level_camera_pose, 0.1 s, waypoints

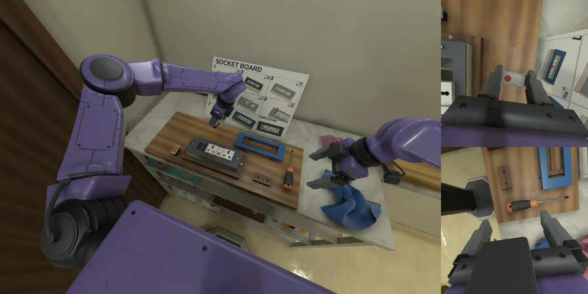R 290 416 204, -35 93 14, 38 1 93, 94. L -26 483 490, -32 93 17, 45 -1 89, 44. Base. Head 22 55. Camera 587, 0 82 57, 100 0 0
R572604301465593514538501593094 L494621373468593517545499589044 B500500500 E500500

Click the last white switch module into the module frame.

R572604301465593514538500593094 L486612350468593518547499588032 E501499
